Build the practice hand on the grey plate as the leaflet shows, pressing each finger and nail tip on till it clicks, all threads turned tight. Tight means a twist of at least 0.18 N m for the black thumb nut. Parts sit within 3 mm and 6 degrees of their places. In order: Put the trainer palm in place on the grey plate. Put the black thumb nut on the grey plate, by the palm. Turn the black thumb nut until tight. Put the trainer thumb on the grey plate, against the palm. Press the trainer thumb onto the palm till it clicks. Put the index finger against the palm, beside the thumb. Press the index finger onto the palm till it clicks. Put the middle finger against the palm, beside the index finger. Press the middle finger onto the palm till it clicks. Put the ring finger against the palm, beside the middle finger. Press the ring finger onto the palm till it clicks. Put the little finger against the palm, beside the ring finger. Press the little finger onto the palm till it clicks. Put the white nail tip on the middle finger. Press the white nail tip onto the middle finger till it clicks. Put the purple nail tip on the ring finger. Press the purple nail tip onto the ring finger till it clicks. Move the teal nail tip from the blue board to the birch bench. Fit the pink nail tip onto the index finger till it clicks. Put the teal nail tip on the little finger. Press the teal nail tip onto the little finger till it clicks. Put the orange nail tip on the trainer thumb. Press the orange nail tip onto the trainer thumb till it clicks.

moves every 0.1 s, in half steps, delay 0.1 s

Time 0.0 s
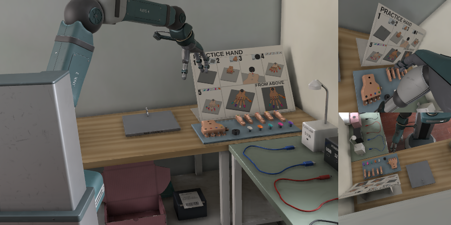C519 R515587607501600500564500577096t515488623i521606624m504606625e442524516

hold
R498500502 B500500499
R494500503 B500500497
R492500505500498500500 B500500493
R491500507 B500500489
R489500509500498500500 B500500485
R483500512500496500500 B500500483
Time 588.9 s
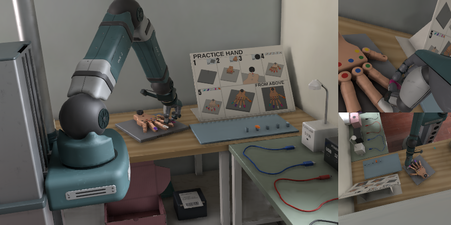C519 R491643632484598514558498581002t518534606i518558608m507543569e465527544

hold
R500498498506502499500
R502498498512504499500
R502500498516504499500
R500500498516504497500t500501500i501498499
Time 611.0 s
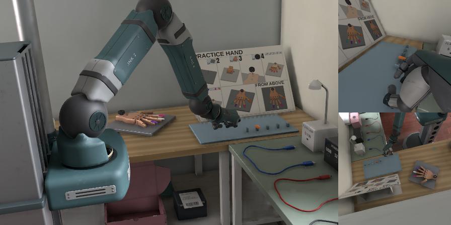C519 R539639602494579561598494518009t517530606i518564607m506544574e484525529

B469500500
B461500500
B453500500
B445500500
B439500500
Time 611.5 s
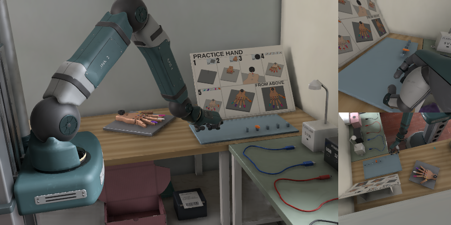C519 R518639598494579561598494518009t517530606i518564607m506544574e464525525

B434500500
B431500500
B427500501
B426500501
B425500500
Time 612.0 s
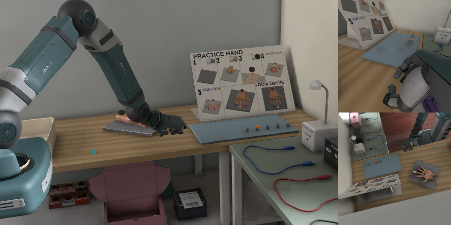C519 R483639592494579561598494518009t517530606i518564607m506544574e429525519

B426500500
B427500500
B431500501
B435500500
B441500500
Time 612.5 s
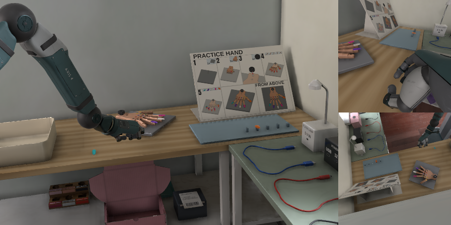C519 R448639585494579561598494518009t517530606i518564607m506544574e393525512

B447500500
B454500500
B461500500
B470500500
B480500501
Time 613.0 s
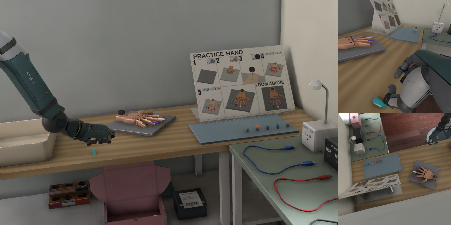C519 R425639581494579561598494518009t517530606i518564607m506544574e371525508

B489500500
hold
hold
hold
R500514500i500499500
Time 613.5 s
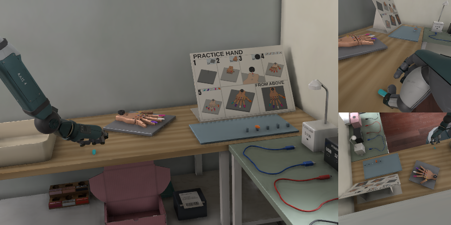C519 R423639580494579561598494518009t517530606i518564607m506544574e368525507

R500526498
R500536498
R498532500
R498528500
R498520500
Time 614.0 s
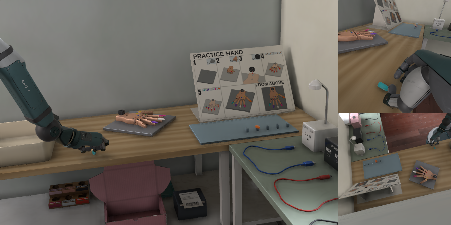C519 R422647580493579561598494518009t517530606i518563607m506544574e371530510

hold
R500502498
R500500498
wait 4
R498500500
hold
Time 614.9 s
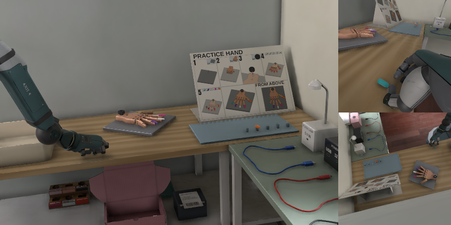C519 R422648580493579561598494518009t517530606i518563607m506544574e371531511

hold
hold
R497504510502500502500
R496508520
R494508527502500504500
R496506524
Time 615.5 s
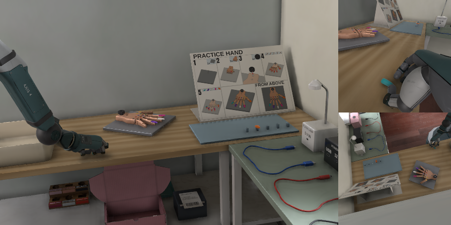C519 R421649583492578562598496518009t517530606i518563607m506544574e371533513

R498504518502498502500
R499504512
R499504508
R498504504
hold
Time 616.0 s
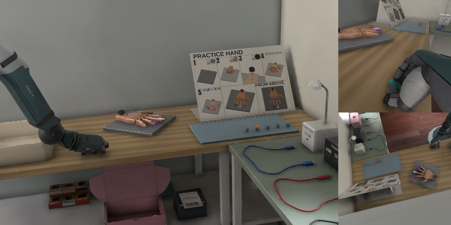C519 R421650587491578562598496519009t517530606i518563607m506544574e371535514

hold
hold
Rt500505500i500495500
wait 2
Rt500502500i500495500
Rt500497500i500499500
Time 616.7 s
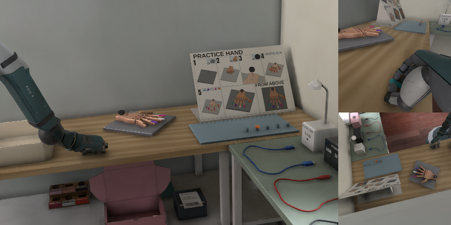C519 R421650587491578562598496519002t517534606i518559608m506544574e371535514

Rt500498499i500499499m500500498
Rm500500497
Rt500502499i500498499m500500497
Rm500500497
hold
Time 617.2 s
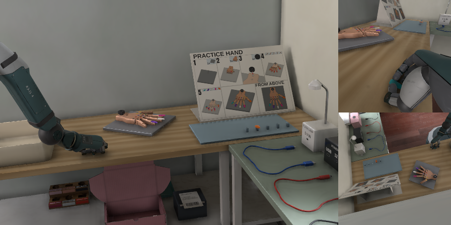C519 R421650587491578562598496519003t517533606i519557607m506544571e371535514

hold
Rm500500499
hold
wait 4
R502500500i500499500
Rt500498500i500502500
